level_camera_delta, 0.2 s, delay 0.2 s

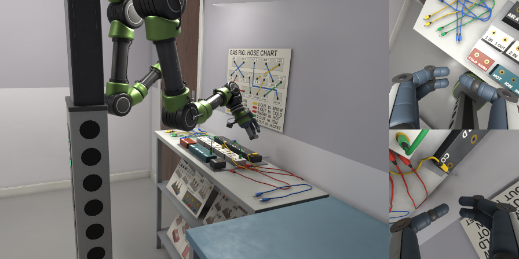R 293 342 1302, 66 71 26, 10 -42 90, 16, tips 0 -17 130, 12 16 130, -12 16 131. L -93 275 1561, -4 94 35, 79 24 -56, 16, tips 0 17 129, 12 -16 131, -12 -16 131. Base. Camera 1334, 1 24 97, 100 -3 0

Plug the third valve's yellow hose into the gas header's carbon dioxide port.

R502569525483480498501t500500500i500500500m500500500 L500500501t500501500i500501500m500500500 B500500500
